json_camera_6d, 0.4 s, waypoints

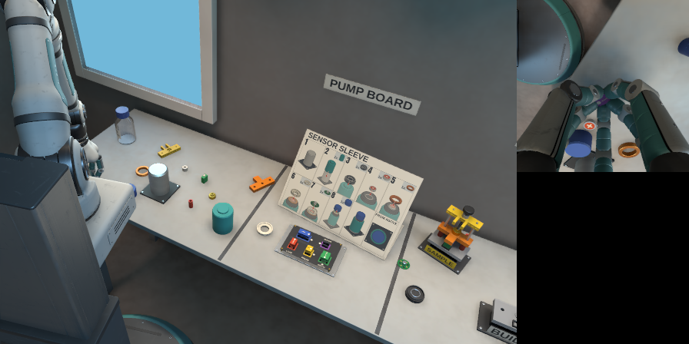R -539 23 1357, -6 74 67, 70 -45 56, 9, tips 0 -12 146, 14 -4 146, 7 11 145, -6 11 146, -14 -3 145. Base. Camera 1754, 6 -74 -67
{"arm": {"position": [-0.539, 0.023, 1.357], "rotation": [-0.713, -0.503, 0.488, 0.698, -0.446, 0.560], "gripper": 0.009, "thumb": [0.000, -0.012, 0.146], "index": [0.014, -0.004, 0.146], "middle": [0.007, 0.011, 0.145], "ring": [-0.006, 0.011, 0.146], "little": [-0.014, -0.003, 0.145]}, "base": [0.000, 0.000, 0.000]}

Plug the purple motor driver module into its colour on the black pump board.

{"arm": {"position": [-0.505, -0.021, 1.306], "rotation": [-0.535, -0.591, 0.604, 0.843, -0.320, 0.433], "gripper": 0.017, "thumb": [0.000, 0.011, 0.129], "index": [-0.018, 0.004, 0.121], "middle": [-0.009, -0.016, 0.121], "ring": [0.010, -0.016, 0.121], "little": [0.018, 0.004, 0.121]}, "base": [0.000, 0.000, 0.000]}
